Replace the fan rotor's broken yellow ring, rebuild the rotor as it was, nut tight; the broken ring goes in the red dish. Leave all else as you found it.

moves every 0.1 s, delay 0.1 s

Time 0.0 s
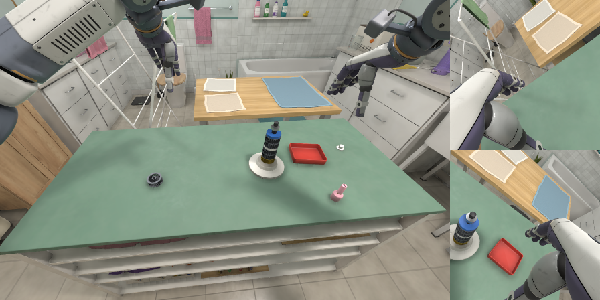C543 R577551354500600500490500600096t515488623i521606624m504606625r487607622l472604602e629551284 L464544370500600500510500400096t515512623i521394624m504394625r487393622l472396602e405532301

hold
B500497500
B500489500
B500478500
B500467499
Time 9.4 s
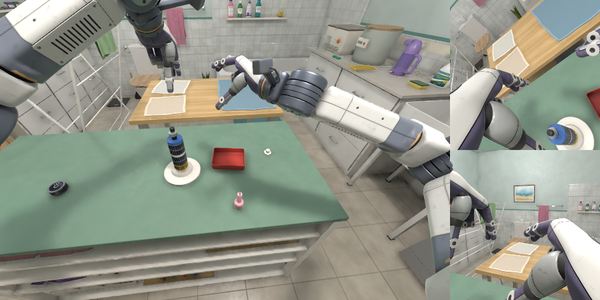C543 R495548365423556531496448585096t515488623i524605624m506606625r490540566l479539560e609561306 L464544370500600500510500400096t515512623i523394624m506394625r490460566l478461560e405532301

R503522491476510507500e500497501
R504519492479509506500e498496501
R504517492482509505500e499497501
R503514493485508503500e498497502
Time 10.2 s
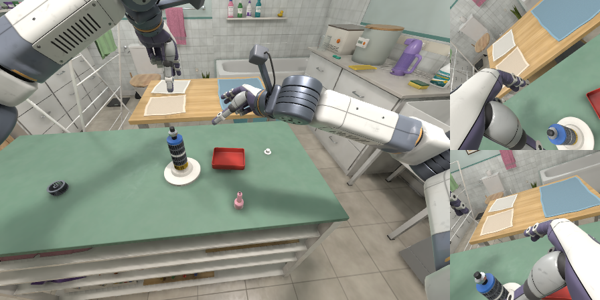C543 R497561358420557520523497597096t515488623i524605624m506606625r490540566l479539560e608559307 L464544370500600500510500400096t515512623i523394624m506394625r490460566l478461560e405532301

R501502499
hold
hold
R499503500t500504501i500495501m500498500 L498505499t500490501i501514501m500511500
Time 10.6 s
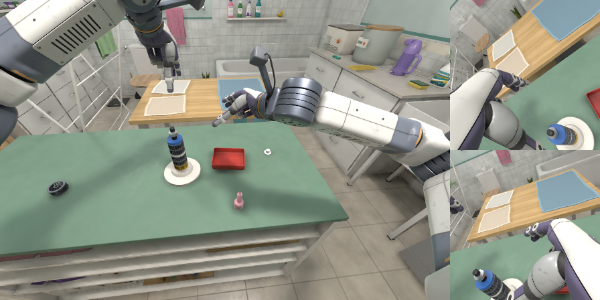C543 R498562358420557520524500597096t515488623i524605624m506606625r490540566l479539560e608559307 L464544370500600500510500400096t515512623i523394624m506394625r490460566l478461560e405532301

R498507501t500517504i499489503m500491501r500500498l500501498 L496511499501501500500t500488501i501515501m500512500
R495515501t500506502i500495502m500497501r500500499l500500499 L493522498501503500500t500487501i500513500m500512500
R493522502t500499500i500502500m500499500l501500500 L489531498502504500500t500488500i500511500m500512500
R491531502t500493498r500500501e495513502 L487540498502505500500t500487500i500512500m500512500
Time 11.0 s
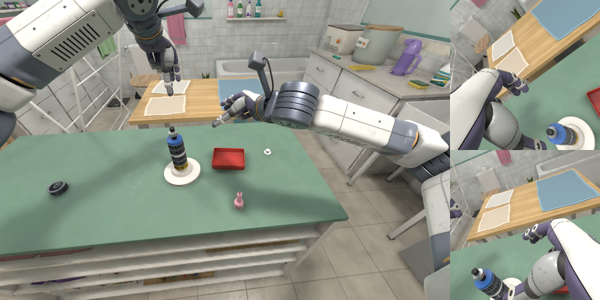C543 R497566358420557520524500597087t515497626i524598627m506601626r490540565l478539559e607562308 L462549369500600501507501400076t515499624i524410625m506407625r490460566l478461560e401537300

R489537503l500500501 L486544497503505500500t500488500i500512500m500512500
R487544504 L487545497503505500500t500489500i500512500m500512500
R486550504 L488543497502504500500t500489500i500510500m500512500
R485555504e486531502 L492536498501503500500t500490500i500505500m500510500e484517491
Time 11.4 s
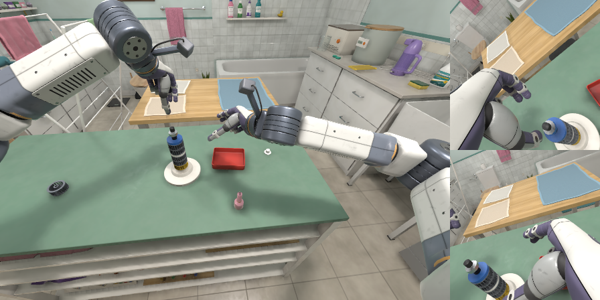C543 R493578359420557519524500597096t515492624i524602626m506602626r490540566l479539560e605567309 L458564368500600505502505400049t515486624i524424625m506420625r490460566l478461560e394545297

R483555504e484530502 L495527499t500496500i500503500m500505500
R481552505 L499517500t500497500m500503500
R480547505 L499510500i500502499m500502499
R478540506500501499500 L500504500t501488497i499507498m500507498r500499498l500499498
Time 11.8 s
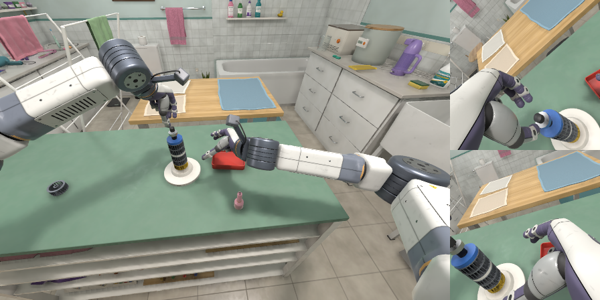C543 R487599361420557519524500597096t515491624i524602626m506602626r490540566l478539560e600579309 L456575368500600505499505400033t515478625i524430625m506430625r490460566l478461560e389550294

R476537506e475522504 Lt500496499i500502499m500502499r500499500l500500499
R475530506e474517505 Lt501489498i499505500m500505499r500499498l501500498
R476525506e475514505 Lt499505501i500496501m501496501r500500501l501500501
R480519505
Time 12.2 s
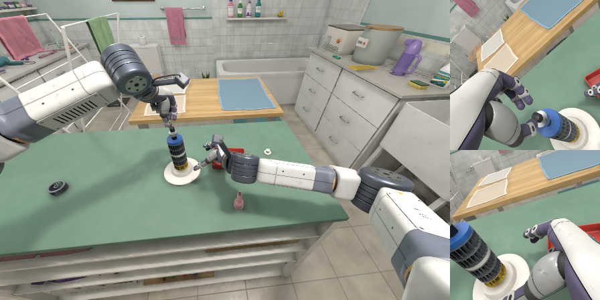C543 R477614363421558520524500597096t515491624i524602626m506602626r490540566l478539560e588590311 L456576368500600506499506400019t516469623i523435624m506435624r490459565l479461558e389551294

R484514505 Lm500496501l500500501
R489509503 Lt500503501
R492505502
R496502501
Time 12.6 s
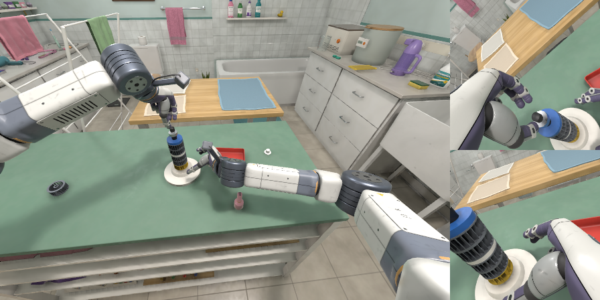C543 R471619365421558520524500597096t515491624i524602626m506602626r490540566l478539560e583592311 L456576368500600505499505400030t515475624i523431625m506431625r490460566l479461560e389551294

hold
hold
hold
R497500500t500507501i500497500m500496500
R493500501 L500501500
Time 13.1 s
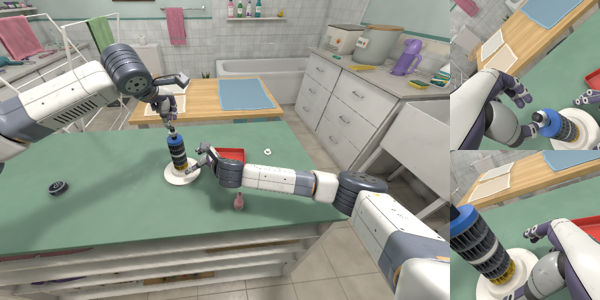C543 R470620365421558520524500597096t515491624i524602626m506602626r490540566l478539560e582593311 L456576368500600505499505400030t515476625i523430625m506431625r490460566l479461560e389551294

R487500503i500497500m500496500 L500502500
R482499504500500501500t500503500i500497500m500496500 L500503500
R479499505t500503500i500496500m500496500e480499507 L500504500
R479500505m500495500 L499504500
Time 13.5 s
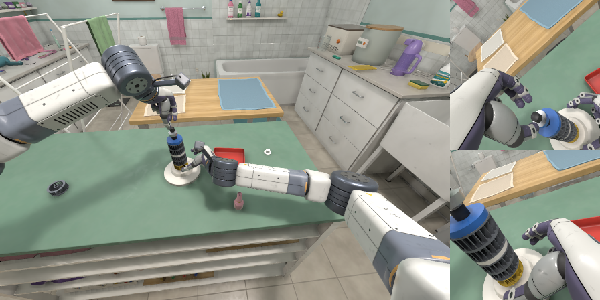C543 R465620366420557520524500597083t515499625i524597626m506597626r490540566l478539560e578594312 L456577368500600505499505400030t515476625i523430625m506431625r490460566l479461560e389551294

R482500505t500503500i500497500m500495500 L499504500
R484500503t500503500i500497500m500495500 L500503500
R489499502i500497500m500495500 L500503500
R493500502t500503500i500497500m500495500 L500503500
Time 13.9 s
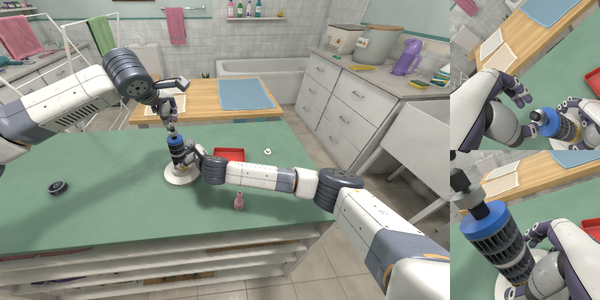C543 R458619367420557520524500597074t515503625i524593626m506591626r490540566l478539560e571593314 L456578368500600505499505400030t515476625i523430625m506431625r490460566l479461560e389552294

Ri500497500m500495500 L500503500
Rt500502500i500497500m500495500 L500503500
R500500500t500503500i500497500m500495500 L500503500
Ri500497500m500495500
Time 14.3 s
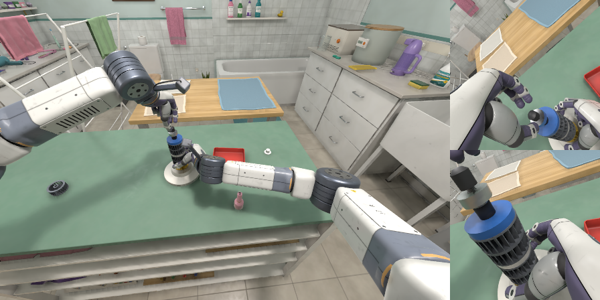C543 R456619368420557520524500597066t515505625i523589626m506584626r490540566l478539560e569594315 L456579368500600505499505400030t515476625i523430625m506431625r490460566l479461560e389553294

Ri500497500m500495500
Rt500503500i500497500m500495500
Ri500497500m500495500
Rt500503500i500496500m500499500
Rt500503500
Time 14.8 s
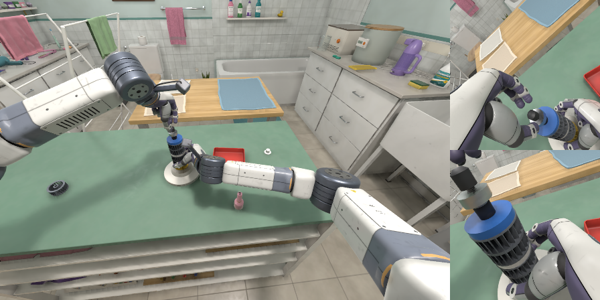C543 R457619368420557520524500597057t515509625i523584626m506579626r490540566l478539560e569594315 L456580368500600505499505400030t515476625i523430625m506431625r490460566l479461560e389553293

Rt500503500i500496500
Rt500503500i500496500
Rt500504500i500495500
Ri500495500
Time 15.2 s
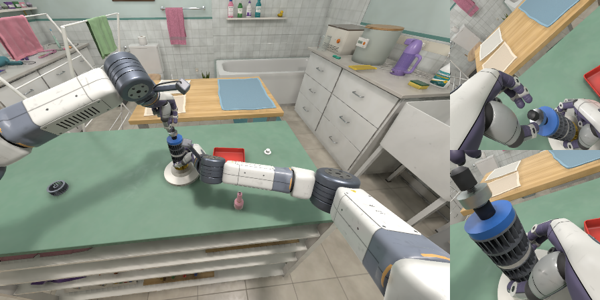C543 R456619368420557520524500597053t515512625i523580626m506580626r490540566l478539560e569594315 L456580368500600505499505400030t515476625i523430625m506431625r490460566l479461560e389553294

Rt500499500i500499500
Rt500507499i500496499m500495499r500500499l501500499
Rt501516498i499492499m500491498r500500497l501500497
Rt501522496i499489498m500489497
Rr500500497l501500497 L500501500
Rt501523496i499488498m500487497r500500497l501501497 L500502500
R500501500 L500504500
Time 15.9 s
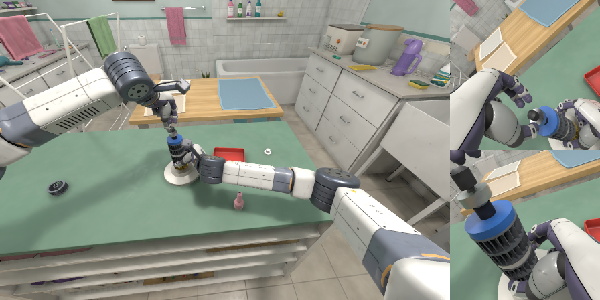C543 R456619368420557520524500597049t515514624i523578625m506578625r490540563l479539557e569594315 L456580368500600505499505400030t515476625i523430625m506431625r490460566l479461560e389553294

R500502500r500500497l500500498 L500506500
Rr500500497l500500498 L500508499
R500503500 L500508500
L500507500
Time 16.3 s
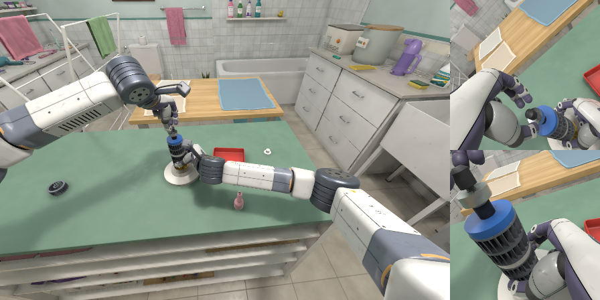C543 R456620368420557520524500597049t516514624i524577625m506578625r490540560l479540554e569594315 L455582368500600505499505400030t515476625i523430625m506431625r490460566l479461560e388554293

Rr500501498l500501498 L500505501501501500500
hold
L499502500500500500500
Rr500501499l500501499
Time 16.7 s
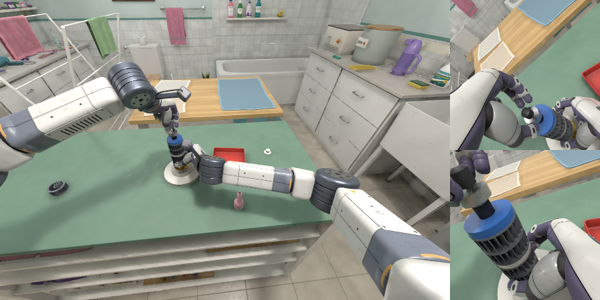C543 R456620368420557520524500597049t516514624i524577625m506578625r490541557l479541552e569594315 L456584368500600506498506400030t515476625i523430625m506431625r490460566l479461560e388555293

hold
L500500501
Rr499502499 Lt500494500i500504500m500504500
hold
Lt500494500m500504500
Lt500495500i500504500m500504500
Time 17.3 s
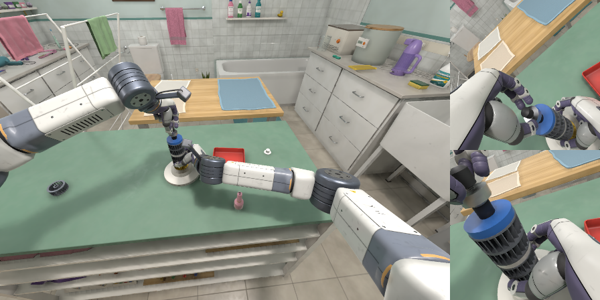C543 R456620368420557520524500597049t516514624i524577625m506578625r490543556l478542551e569594315 L456584368500600506499506400022t515471625i523434625m506434625r490460566l479461560e388555293

Lt500496500m500504500
Lt500495500i500504500m500504500
Lt500495500i500504500m500504500
Lt500500499i500504500m500504500
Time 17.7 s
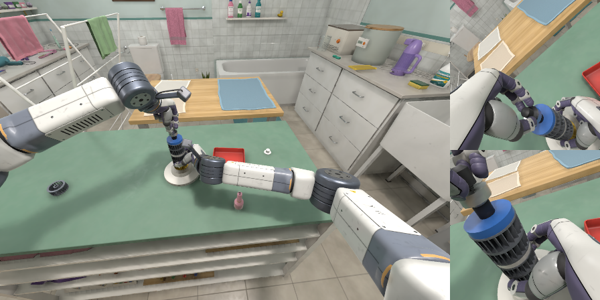C543 R456620368420557520524500597049t516514624i524577625m506578625r490543556l478542551e569594315 L456584368500600506499506400013t515466625i523438625m506439625r490460566l479461560e388555293

Lt500501499i500504500m500504500
Li500504500m500499500
Li500505500m500499500
Lt500496499i500502499m500503499
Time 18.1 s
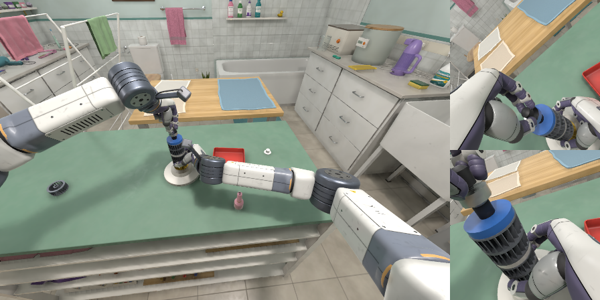C543 R456620368420557520524500597049t516514624i524577625m507578625r490543556l478542551e569594315 L456584368500600506499506400011t515467624i524442625m506440625r490460566l479461560e388555293

Lt501487496i499505497m500508497r500500498l500500498
Lt501487496r500500497
Lt501485495i499507497m500508496l501500497
Lt501483494i498507498m499509496r500500497
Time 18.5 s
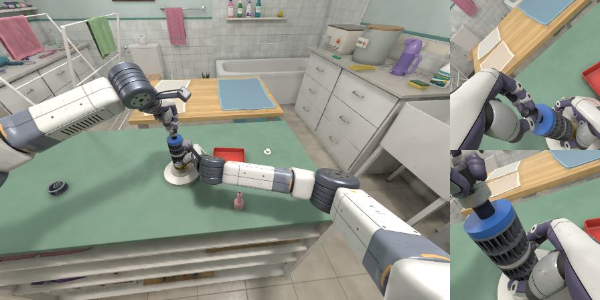C543 R456620368420557520524500597049t516514624i524577625m507578625r490543556l478542551e569594315 L456584368500600506499506400007t516465623i524444624m506442625r490460563l479461557e388555293

Lt501482494i498508498m499510496r500500497l501499497
hold
Lt501481493i499508497m500511495r500500497l500500498
Ll500500498
Lr499500497l500500498
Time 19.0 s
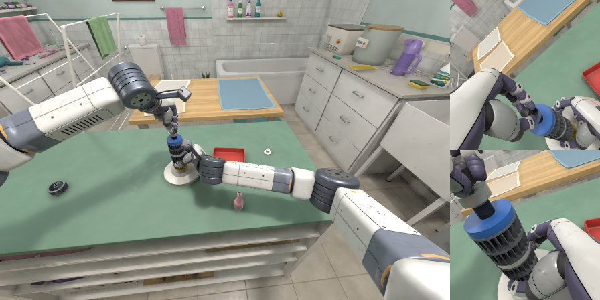C543 R456620368420557520524500597049t516514624i524577625m507578625r490543556l478542551e569594315 L456584368500600506499506400005t516464624i523445625m506442625r491460560l479460554e388555293

Ll500499498
hold
Lm499512494r500499499l500499499
L498500501
hold
Lt500480492r500499499l500499499
Lt500477490i498508496m499513493
Lt500474489i498510496m499514493r500498499
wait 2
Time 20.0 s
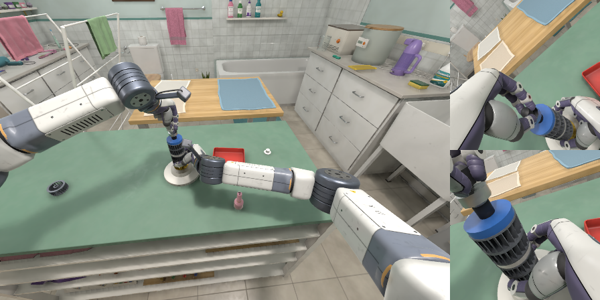C543 R456620368420557520524500597049t516514624i524577625m507578625r490543556l478542551e569594315 L455584368500600506498506400004t517463624i524446624m505442625r490458556l478458551e388555293

L498498501
L499497501
L499495501
L499493501
L499491501
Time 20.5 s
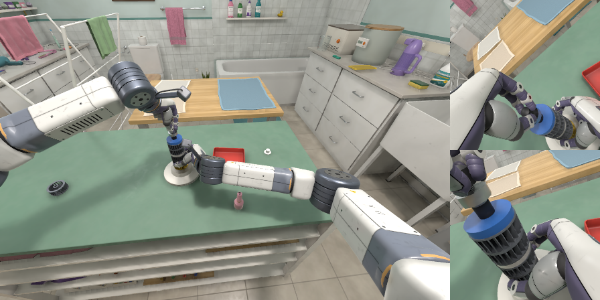C543 R456620368420557520524500597049t516514624i524577625m507578625r490543556l478542551e569594314 L456584367500600505499505400004t517463624i524446624m505442625r490457556l478458551e388555293

L499490501t499475488i497509496m501515492
L499488501
L500494500
L501496501t499483493i499503499m498514493
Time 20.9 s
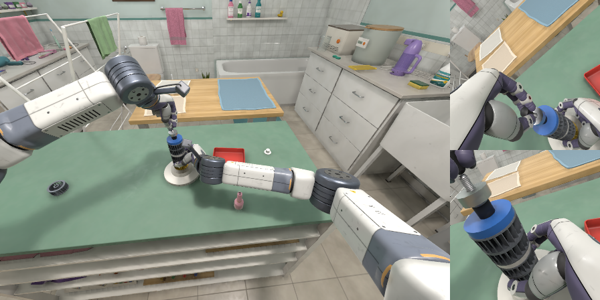C543 R456620368420557520524500597049t516514624i524577625m507578625r490543556l478542551e569594315 L455581368500600506499506400004t514463623i523447624m509440626r490457556l478458551e388554293

Lt502485494i499501500
L500499500m496516492
Lt504484494m497516492
hold
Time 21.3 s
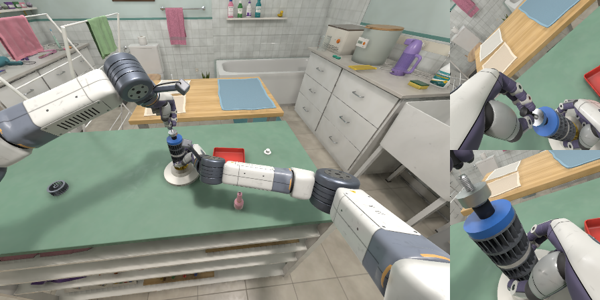C543 R456620368420557520524500597049t516514625i524577625m507577625r490543556l478542551e569594315 L455580368500600506499506400004t514462623i523446624m506440626r490457556l478458551e389553294

hold
L499498501t500488496i500502499m500511495
L498497500t499491497i500501499m500510496
L493495498t498493498m500509496
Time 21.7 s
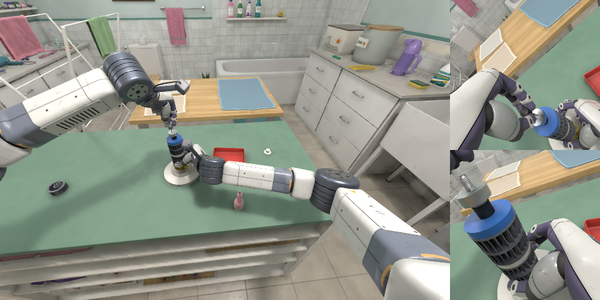C543 R456620368420557520524500597049t516514625i524577625m507577625r490543556l478542551e569594315 L455579368500600506499506400005t516463623i524445624m505441625r490457556l478458551e388553293

L486495495500499500500t498494498i500499500m500508496
L474496492499498500500t498494498
L465499488499497500500t498495498i500498501e479498479
L461507487499496500500e475501474
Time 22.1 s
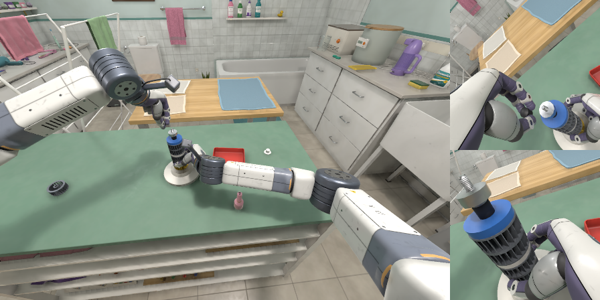C543 R456620368420557520524500597049t516514625i524577625m507577625r490543556l478542551e569594315 L448577365500600505500505400006t515464624i524444624m505441625r490457556l478458551e385553291

L463516487499496500500m501507497
L469528490498496500500t499496499m501505498
R500503500 L474538492498496500500t499497499m500503499r500501502l501501502
L479548493498496500500r500501503
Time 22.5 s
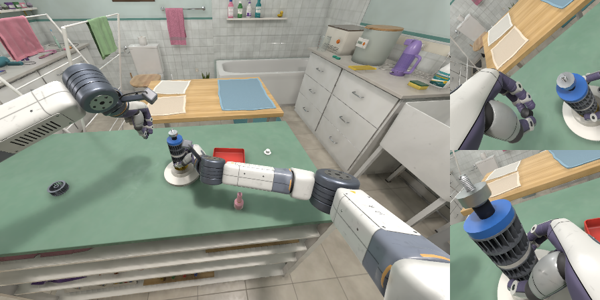C543 R456620368420557520524500597049t516514625i524577625m507577625r490543556l478542551e569594315 L435585361500600504506504400009t514466624i524443625m507441625r490457556l478458551e377555281

L481554494499495500500l501501503
L483557494499495500500
L483555495499496500500e493516486
L483554495499496500500
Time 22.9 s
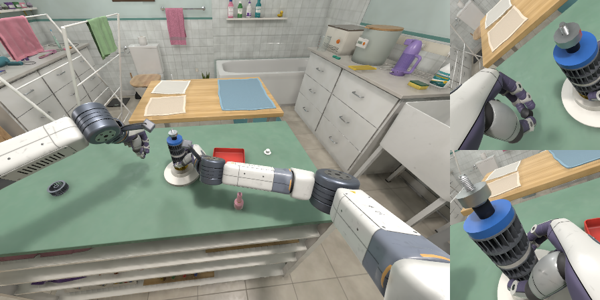C543 R456620368420557520524500597049t516514625i524577625m507577625r490543556l478542551e569594315 L428605358500600502512502401009t514466624i524443625m506441625r490458559l479459554e372563274

L484553495499496500500r500501501
L486549495499496500500
L488544496499497500500
L491536497
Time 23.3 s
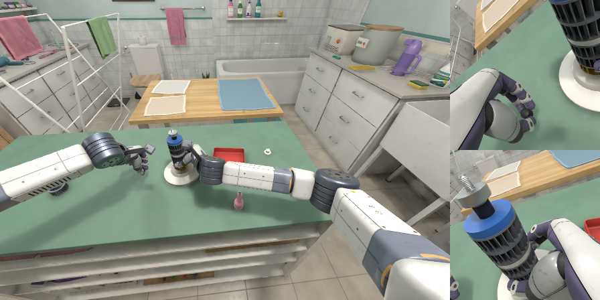C543 R456620368420557520524500597049t516514625i524577625m507577625r490543556l478542551e569594315 L422624356500600501517501401009t514466624i524443625m506441625r490459560l479459554e371569270

L494528498
L496519500500499500500
L499514501t500497500
L500509501
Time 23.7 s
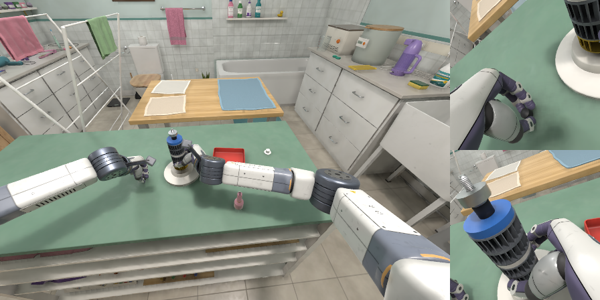C543 R456620368420557520524500597049t516514625i524577625m507577625r490543556l478542551e569594315 L420634355500600500518500402009t514466624i524443625m506441625r490459560l479459554e371573268

hold
L500502500
hold
Rt499523495i500489498m499488497
Lt501495499i500501500m500504499
